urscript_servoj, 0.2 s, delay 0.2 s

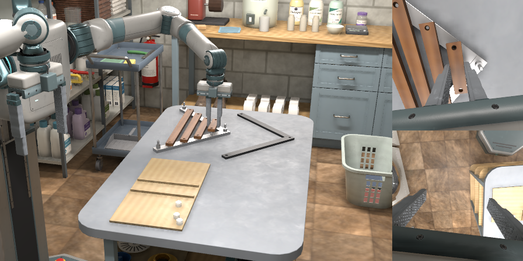R joints 120 70 -93 110 -71 110 -137, 477 -438 324, 0 0 -100, 0 100 0, 128. L joints 102 72 -117 108 89 -74 -42, 513 481 39, 0 0 -100, 97 23 0, 27. Torso joints 737. Base. Camera 1275 -1319 815, -39 84 -38, 91 42 1
servoj([2.0953, 1.2221, -1.6214, 1.9237, -1.2380, 1.9168, -2.3850]) # right
rq_move(0) # right
servoj([1.7859, 1.2638, -2.0430, 1.8861, 1.5494, -1.2987, -0.7292]) # left
rq_move(202) # left
set_torso([0.737])
set_base([0.000, 0.000, 0.0000])

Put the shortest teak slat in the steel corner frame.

servoj([1.7748, 1.2591, -2.0449, 1.8858, 1.5436, -1.2872, -0.7229]) # left
rq_move(255) # left
set_base([0.000, 0.000, 0.0002])
